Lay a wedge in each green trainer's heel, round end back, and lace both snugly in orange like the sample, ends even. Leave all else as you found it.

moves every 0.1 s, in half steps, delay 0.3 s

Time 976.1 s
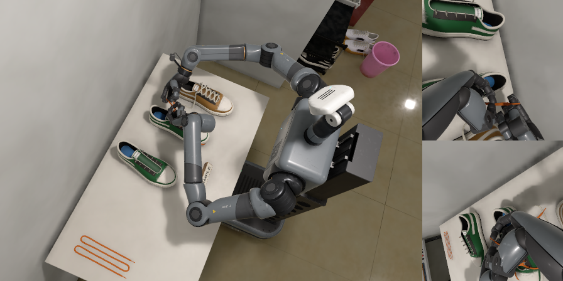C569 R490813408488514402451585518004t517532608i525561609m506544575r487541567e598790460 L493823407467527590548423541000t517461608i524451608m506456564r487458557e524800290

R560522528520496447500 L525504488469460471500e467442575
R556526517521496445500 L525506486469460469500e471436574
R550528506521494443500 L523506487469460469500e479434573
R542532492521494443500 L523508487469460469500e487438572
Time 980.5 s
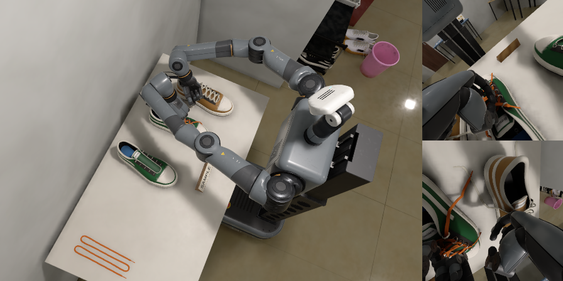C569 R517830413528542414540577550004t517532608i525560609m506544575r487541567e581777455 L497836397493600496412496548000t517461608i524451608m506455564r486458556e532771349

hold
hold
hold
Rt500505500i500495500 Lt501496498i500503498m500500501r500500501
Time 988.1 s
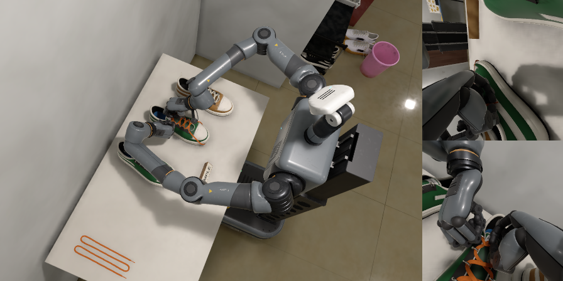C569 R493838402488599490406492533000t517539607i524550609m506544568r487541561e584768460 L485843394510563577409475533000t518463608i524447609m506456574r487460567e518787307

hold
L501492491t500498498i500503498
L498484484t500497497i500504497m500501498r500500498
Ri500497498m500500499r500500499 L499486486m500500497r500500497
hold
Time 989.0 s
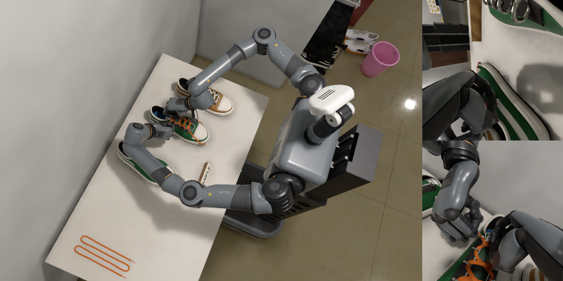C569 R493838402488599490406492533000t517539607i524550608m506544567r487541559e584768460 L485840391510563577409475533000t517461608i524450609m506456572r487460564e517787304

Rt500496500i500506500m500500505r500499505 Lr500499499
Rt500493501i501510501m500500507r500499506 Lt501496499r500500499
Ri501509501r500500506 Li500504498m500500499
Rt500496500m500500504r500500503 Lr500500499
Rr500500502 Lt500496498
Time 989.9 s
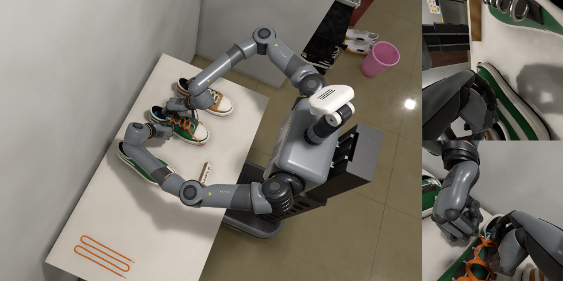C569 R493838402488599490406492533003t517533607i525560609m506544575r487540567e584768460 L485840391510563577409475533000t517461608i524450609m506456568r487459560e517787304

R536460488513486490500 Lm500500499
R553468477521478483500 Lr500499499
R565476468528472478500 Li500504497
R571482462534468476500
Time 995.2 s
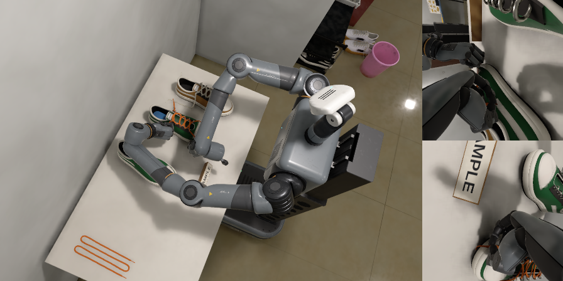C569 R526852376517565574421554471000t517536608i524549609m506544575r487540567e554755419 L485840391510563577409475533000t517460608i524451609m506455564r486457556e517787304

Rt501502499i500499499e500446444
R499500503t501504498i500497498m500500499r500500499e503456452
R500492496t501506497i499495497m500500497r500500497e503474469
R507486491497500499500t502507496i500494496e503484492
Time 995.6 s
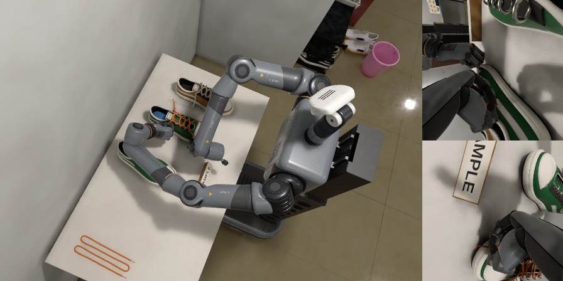C569 R526852376517565574421554471000t517536608i524549608m506544575r487540567e553742407 L485840391510563577409475533000t517460608i524451609m506455564r486457556e517787304

R512482491492498501500t501506497m500500497r500500497
R516482498484494502500t501505498i500497498m500500497r500500497
R523482508475490501500t501504498m500500497r500500497
R524484518468488502500m500500497r500500497
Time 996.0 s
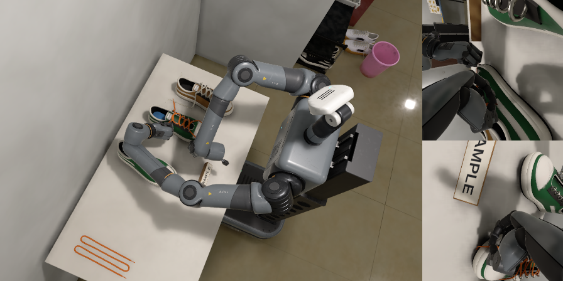C569 R527850375516567573421553469000t517536608i524548608m506544572r487541564e554737405 L485840391510563577409475533000t517460608i524451609m506455564r486457556e517787304

R524484523466488500500m500500497r500501498
R521486526468490500500
R516488530470490501500
R511490534472490500500
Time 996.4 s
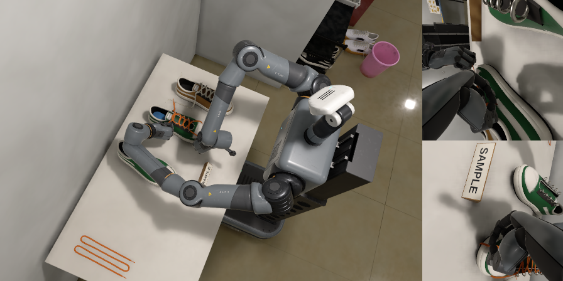C569 R532847377510581558424543452000t517537608i524548608m506544568r487541560e559729419 L485840391510563577409475533000t517460608i524451609m506455564r486457556e517787304

R510490537472490500500
R506490538472490500500
R501488540472490500500
R496488538477492500500t501504498
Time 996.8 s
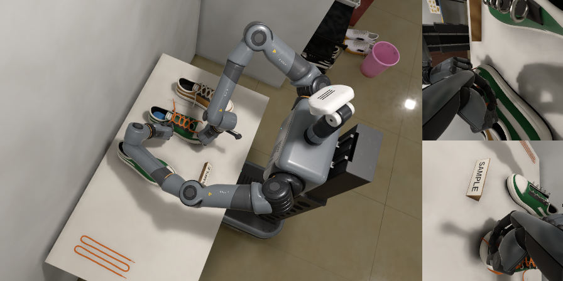C569 R534845384505592539428531438000t517537608i524548608m506544567r487541560e568726437 L485840391510563577409475533000t517460608i524451609m506455564r486457556e517787304

R493490531479494502500t501504499i500496498m500501499r500500499e533484524 L500500500
R488498513481496505500t501505498i500496497m500501498r500501498e485438439
R487490522482496505500i500495497e458398353
R487474527486494497500t502506498i500497498m500500498r500501498e481418379
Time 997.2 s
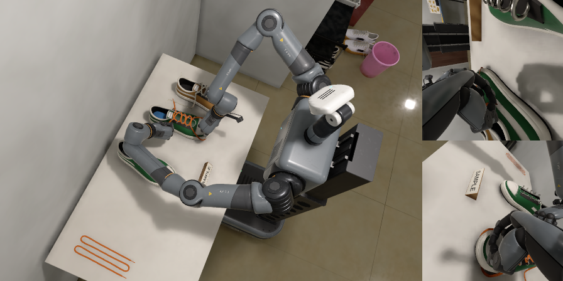C569 R533842392501598520432516428000t517538607i524548608m506544566r487542559e578724447 L485840392510563577409475533000t517460608i524451609m506455564r486457556e517787304

R480462521486494497500t502506497i500497497e507458452
R478462511485494499500m500500499e513478490
R473462508487496501500t501501499i500500499e514482499
R473460502487496501500m500500501r500499501e515486501
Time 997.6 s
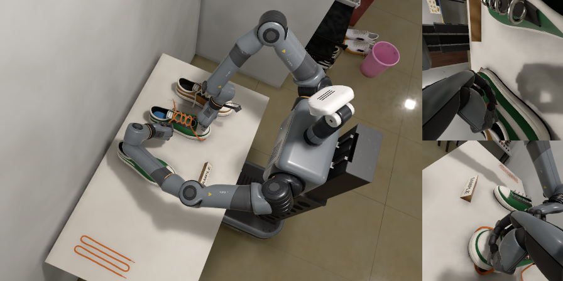C569 R530838395501599510436508424000t516539607i524548608m506545564r486543557e574708427 L485840390510563577409475532000t517460608i524451609m506455564r486457556e517787304

R475462497489496500500t501500500i500501500m500500503r500499502e514488503
R486478497i500499500r500499503
Ri500499500m500500503
R501500502
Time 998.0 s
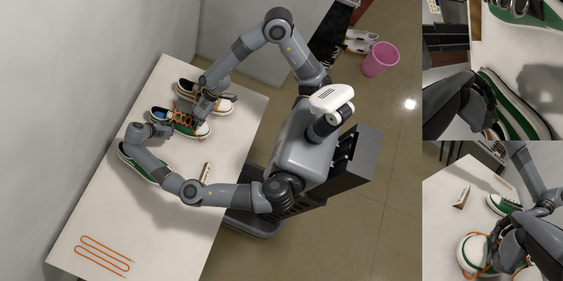C569 R525829396500600501438501421000t517538607i524550608m506544565r487542558e578705427 L485840391510563577409475533000t517460608i524451609m506455564r486457556e517787304

Rr500500501
R499502496505502502500i500500499 L500498500
R495512476526510507500t500499500i500503500m500499502r500499502 L503494501
R495520459549520511500t500495500i501508500m500499505r500499504 L505488502
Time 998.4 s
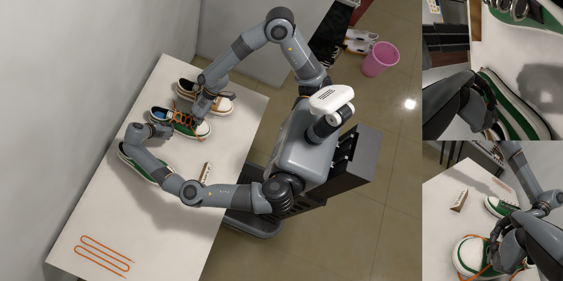C569 R524828396500600500438500421000t517538607i524550608m506544568r487542560e578704427 L485840391510563577409475533000t517460608i524451609m506455564r486457556e517787304

R495524453561524515500t500494501i501510501m500500506r500499505 L507486502
R497520460553522514500i501508501m500500505r500500505 L506486500
R500512478529512508500r500500503e491506426 L504492500
R500504496510504503500e493508520
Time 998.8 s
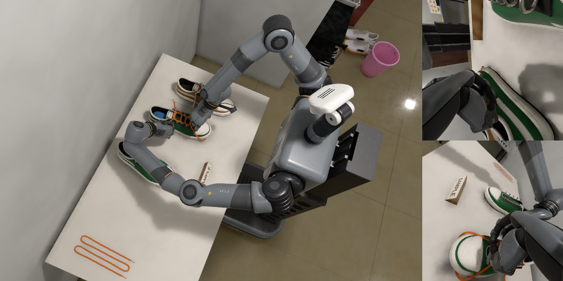C569 R523832390495595530429518432000t517535607i525556608m506543572r487540564e574702406 L486838392510563577409475533000t517460608i524451609m506455564r486457556e517786304

Re491512570
Re493518586 L500500506
Re495526592
Re498534593
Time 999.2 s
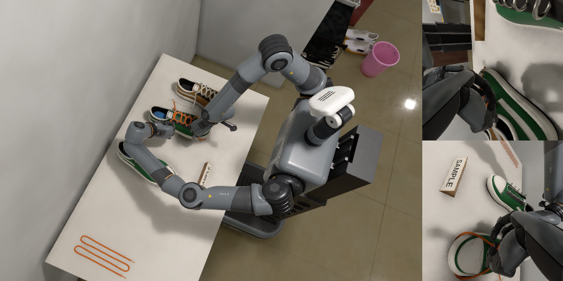C569 R523833388494590543424524439003t517532608i525561609m506544575r487540567e571703403 L487837393510563577409475533000t517460608i524451609m506455564r486457556e517786303

R501500497e499542592
Re502548589
Re507554583
R500500500e508558576
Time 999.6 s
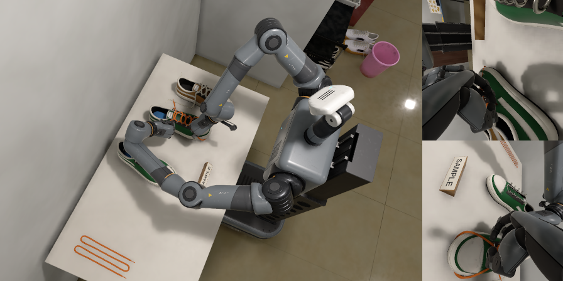C569 R523833387494590543424524440003t517532608i525561609m506544575r487540567e571710423 L487837392510563577409475533000t517460608i524451609m506455564r486457556e516786303

R501500497500498500500e510562571
Re512566564
R500500500e514570559
R500500500e517570554
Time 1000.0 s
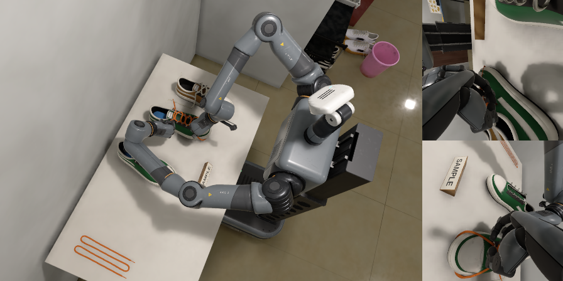C569 R523833388494590542424524439003t517532608i525561609m506544575r487540567e573723440 L487837392510563577409475533000t517460608i524451609m506455564r486457556e516786303

R499504496505502502500e503566531
R497514480528512506500e451546461
R494524462549520511500
R495528453553522514500
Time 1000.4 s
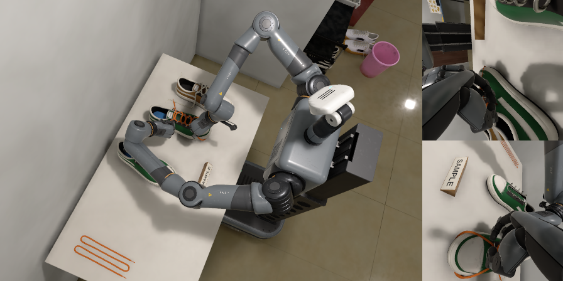C569 R523834388495589546423526442003t517532608i525561609m506544575r487540567e575738451 L487837393510563577409475533000t517460608i524451609m506455564r486457556e516786303

R499534460547520512500
R507538474536514510500
R516542485526508507500
R519544488520506507500
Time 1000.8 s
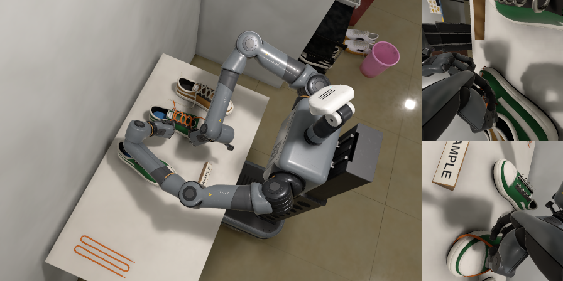C569 R522839380498569572414536463003t517532608i525561609m506544575r487540567e558744427 L486837392510563577409475533000t517460608i524451609m506455564r486457556e517786303

R517540489517506506500
R510524492
hold
R501500502500500500500
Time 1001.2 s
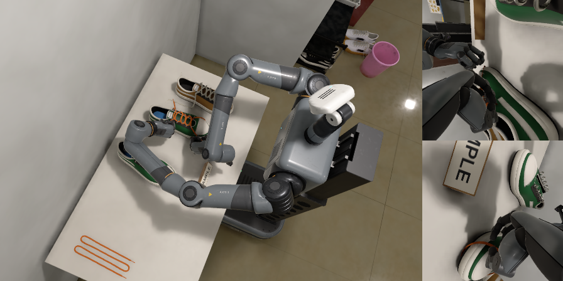C569 R526849378500555584410537476003t517532608i525561609m506544575r487540567e553753412 L487837392510563577409475533000t517460608i524451609m506455564r486457556e517786303

hold
hold
R500500500
R500506506
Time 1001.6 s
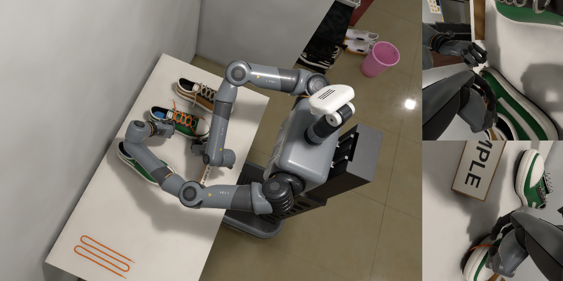C569 R526849378500555584410537476003t517532608i525561609m506544575r487540567e552754411 L487837392510563577409475533000t517460608i524451609m506455564r486457556e517786303

R499514515
R500516517
R501512513
R502510510
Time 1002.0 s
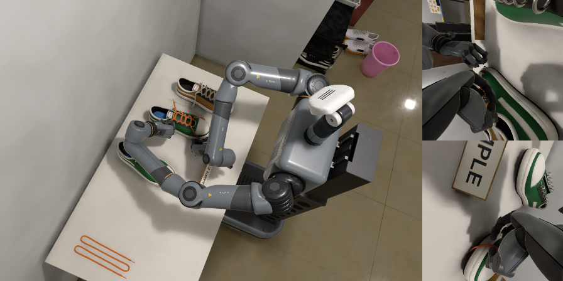C569 R526851380500554584410537476003t517532608i525561609m506544575r487540567e553754412 L487837392510563577409475533000t517460608i524451609m506455564r486457556e517786303

R501506508
R500504506t501500500
hold
hold
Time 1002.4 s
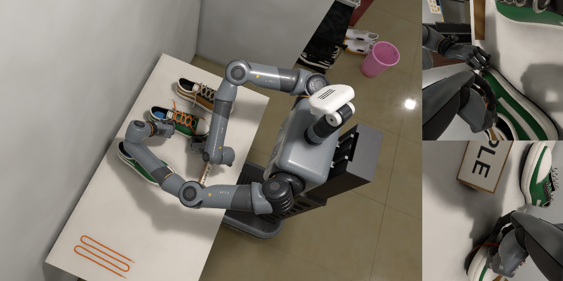C569 R526852381500555584410537476003t517533607i525561609m506544575r487540567e553755413 L487837392510563577409475533000t517460608i524451609m506455564r486457556e517786303

hold
Rt501502501i500497500
Rt501504501i500495500
Ri499495500
Ri499495500
Rt500503501i499495500
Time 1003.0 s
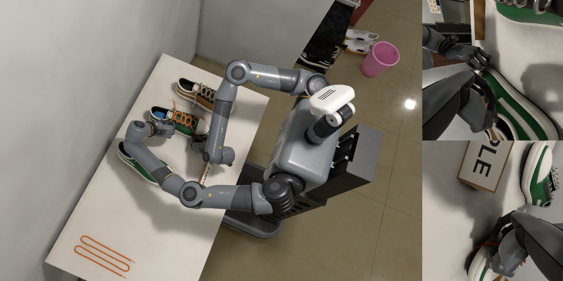C569 R526852381500555584410537476001t517533607i525558609m506544575r487540567e553755413 L487837392510563577409475533000t517460608i524451609m506455564r486457556e517786303

Rt500503500i499495499
Rt500503500i499495499
Rt500504500i499495499
R498502505i500496499
